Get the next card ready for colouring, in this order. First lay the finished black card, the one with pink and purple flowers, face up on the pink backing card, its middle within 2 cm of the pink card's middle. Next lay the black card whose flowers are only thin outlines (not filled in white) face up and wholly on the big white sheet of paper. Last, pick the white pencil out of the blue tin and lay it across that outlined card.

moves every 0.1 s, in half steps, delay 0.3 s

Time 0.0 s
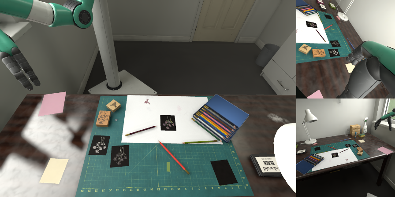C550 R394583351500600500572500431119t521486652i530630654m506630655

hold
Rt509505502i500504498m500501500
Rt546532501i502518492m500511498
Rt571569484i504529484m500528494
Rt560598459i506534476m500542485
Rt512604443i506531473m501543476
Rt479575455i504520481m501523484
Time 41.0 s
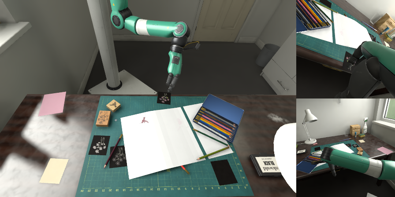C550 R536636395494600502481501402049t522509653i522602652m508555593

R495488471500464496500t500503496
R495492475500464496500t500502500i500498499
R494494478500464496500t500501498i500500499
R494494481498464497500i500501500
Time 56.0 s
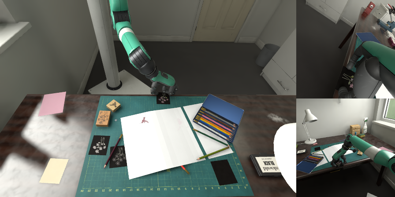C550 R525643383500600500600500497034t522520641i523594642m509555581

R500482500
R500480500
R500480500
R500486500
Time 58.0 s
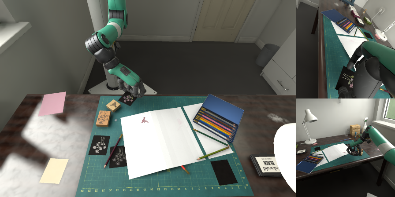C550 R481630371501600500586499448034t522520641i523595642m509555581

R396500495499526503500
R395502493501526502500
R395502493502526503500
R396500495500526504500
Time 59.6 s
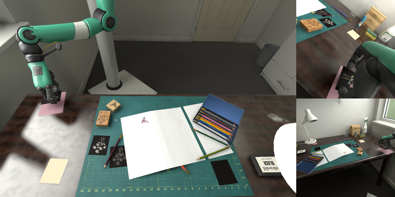C550 R392633366501600500525500403034t522520641i523595642m509555581

hold
R502500499499500503500
hold
R500500500
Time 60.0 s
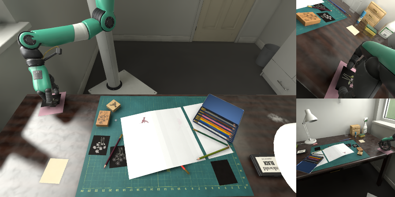C550 R390638366501600500524500403034t522520641i523595642m509555581

R500502500
R500510500
R500520500
R498524501
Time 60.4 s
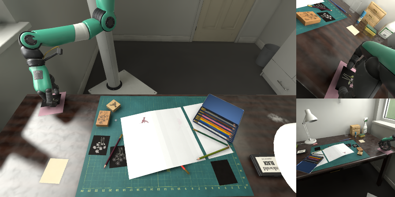C550 R390638366500600500524500403034t522520641i523595642m509555581

R498524501
R500514500
hold
hold
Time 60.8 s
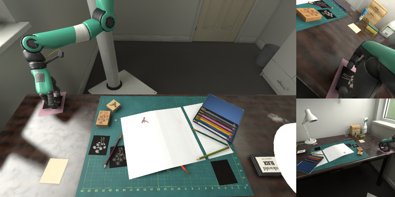C550 R390642366500600500524500403034t522520641i523595642m509555581

R500498500i500498500m500500501
Rt500501501i499501502m500499505
R500496500t500497504i499503504m500498509
R500492500t499495505i498505505m500499510
R500482500i499505504
R500472500m500501503
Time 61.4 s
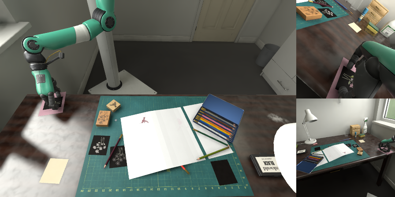C550 R390643366500600500524500403034t522521642i523595643m509555583

R500456500
R500450500i500499500
R500468500
R500490500
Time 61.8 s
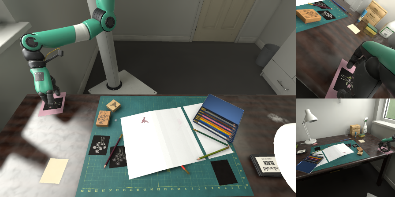C550 R390639366499600500524500403041t522516647i522601648m509554592

hold
hold
R518488487t500498503i500503505
R540474473502500499500t500493506i500505505
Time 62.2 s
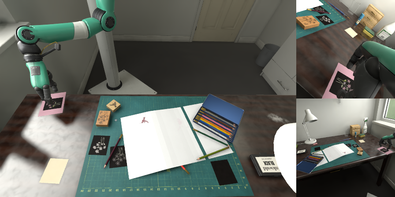C550 R390632366499600500524500403041t521516647i522600648m509554593

R560466459t499487505i500509504
R574462451503500501500t496485503i500515502
R584474450503498501500t498483501i500514502
R590486449503498501500t503484499i500517498
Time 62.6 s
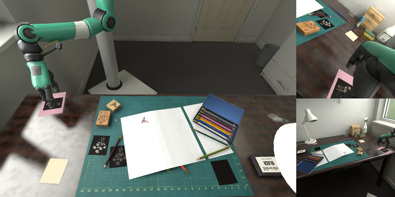C550 R396628362500600501524501403048t521511651i521605653m509554593

R593494449504500500500t503489499
R593498449504500500500
R594500451503498501500
R594500451502498499500
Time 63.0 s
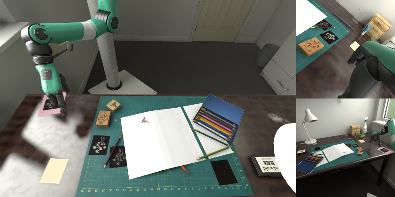C550 R415623351498600504524504403079t521490653i521624654m509554593

R593498449502498499500
R593498449503498501500
R594498451503498501500
R594498451
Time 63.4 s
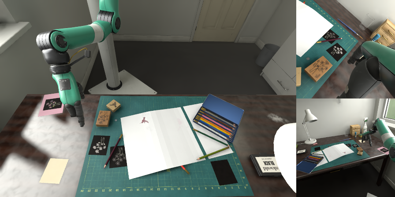C550 R436623340498600507525508403082t521487652i521624654m509554593

R593498449502500499500
R593500449504498500500
R593498449
R592498452502500499500
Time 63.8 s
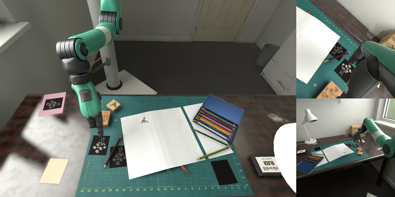C550 R457623329497599510526511404082t521486652i521624654m509554593

R594498451503500501500
R593498449503498501500
R593498449
R593498449502498499500
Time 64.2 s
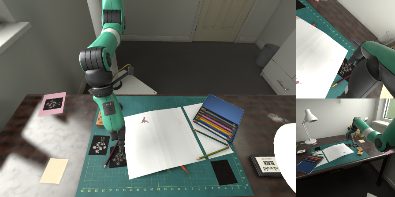C550 R478623317496599514526514405082t521486652i521624654m509554593

R593498449503498501500
R590500451
R578512458500500500500
R562528467502500499500
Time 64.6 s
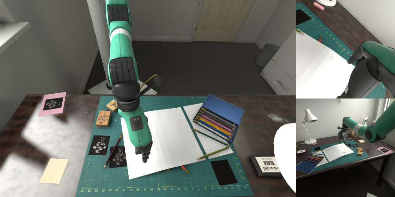C550 R499623306495598517527518405082t521486652i521624654m509554593

R536546482
R511556499
R498550508
R494532513
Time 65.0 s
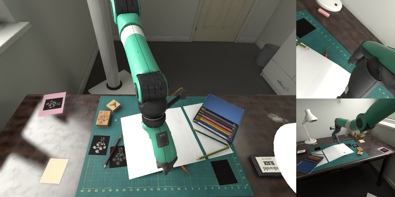C550 R515627298494598519527520406082t521486652i521624654m509554593

R489516518
R488506523
R485500522
R481500520
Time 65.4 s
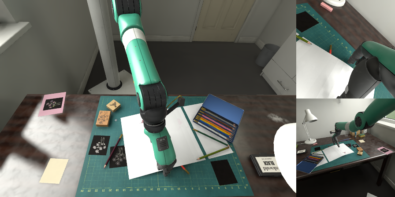C550 R515636300495598519527519406082t521486652i521624654m509554593

R480502518
R481500520
R481500520
R481500520
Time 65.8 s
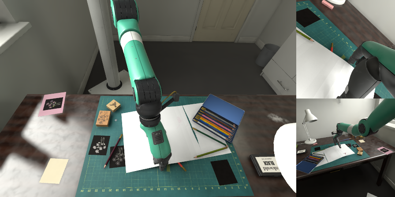C550 R511636305495598518528519406082t521486652i521624654m509554593

R482500522
R484500521
R484500521
R482500522
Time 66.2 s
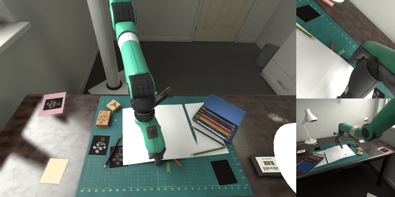C550 R507636309495598518527519406082t521486652i521624654m509554593

R484500521
R486502520
R491500512
hold
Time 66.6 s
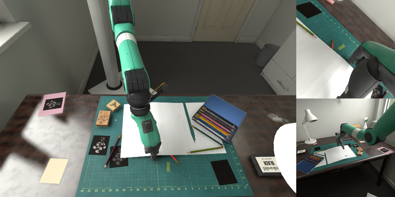C550 R504636314495598518528519406082t521486652i521624654m509554593

hold
hold
hold
hold
hold
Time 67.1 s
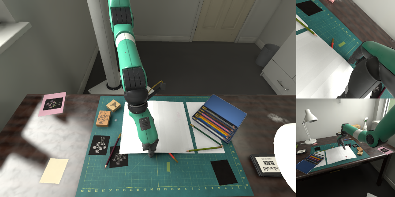C550 R502636316495598518527519406082t521486652i521624654m509554593

hold
hold
hold
hold
hold
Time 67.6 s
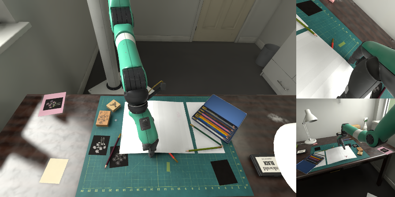C550 R502636316495598518527519406082t521486652i521624654m509554593

hold
hold
hold
hold
hold
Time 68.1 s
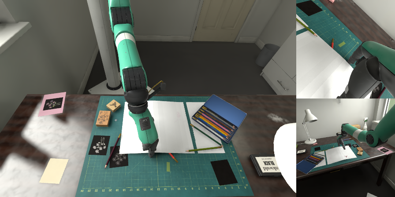C550 R502636316495598518527519406082t521486652i521624654m509554593

hold
hold
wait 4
R500500500
hold
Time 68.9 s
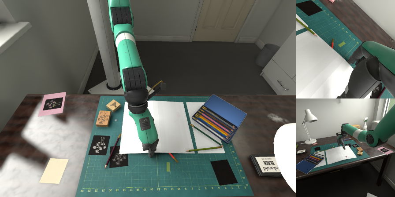C550 R502636316495598518527519406082t521486652i521624654m509554593

hold
hold
hold
hold
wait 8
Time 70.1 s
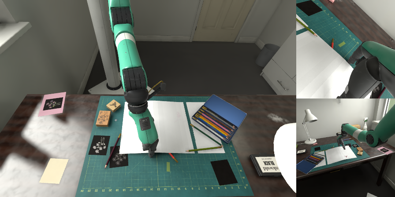C550 R502636316495598518527519406082t521486652i521624654m509554593

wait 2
R494500510
R487500521
R485500527
R487500526
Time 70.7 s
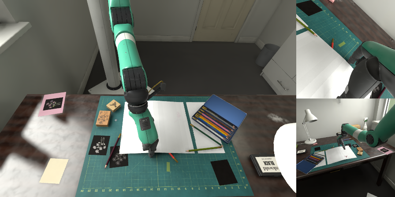C550 R502636316495598518527519406082t521486652i521624654m509554593

R488500523
R490500522
R490502522
R489498518
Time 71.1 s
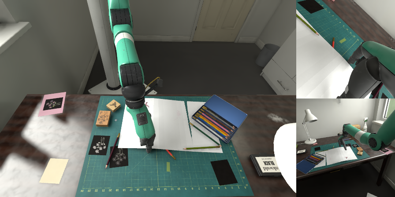C550 R499636321495598518527519406082t521486652i521624654m509554593

R495492503
R499480487
R503460485
R504444491
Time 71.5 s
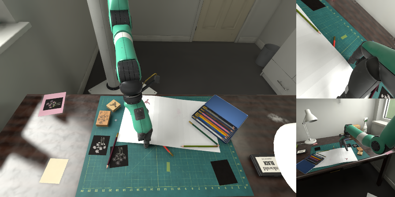C550 R497636326495598518527519406082t521486652i521624654m509554593

R504446495
R502460496
R502478499
hold
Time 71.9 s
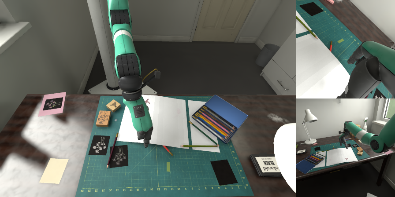C550 R497628323495598518527519406082t521486652i521624654m509554593

hold
hold
hold
hold
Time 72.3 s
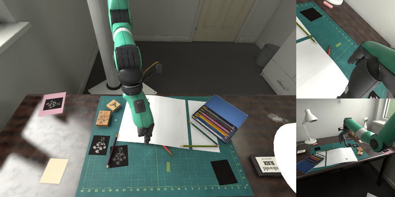C550 R498623323495598518527519406082t521486652i521624654m509554593

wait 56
Rt511506502i501510497m500500503
Rt549536500i505524490m499504525
Rt572573482i510543476m497547559
Rt557601456i511542470m497613543
Rt506603443i511527478m499621506
Rt479569458m501578477
